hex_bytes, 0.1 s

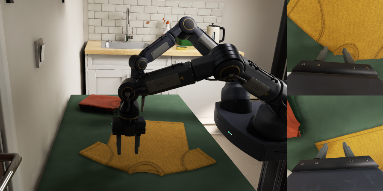R -14 481 1233, 1 100 0, 97 -1 -23, 50. L -34 491 845, 0 100 0, 98 0 17, 50. Base. Camera 551, 1 32 95, 100 -4 0

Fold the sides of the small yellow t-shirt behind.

7E57D085881D7F57959297EB7C884680F7FD89B929800800800
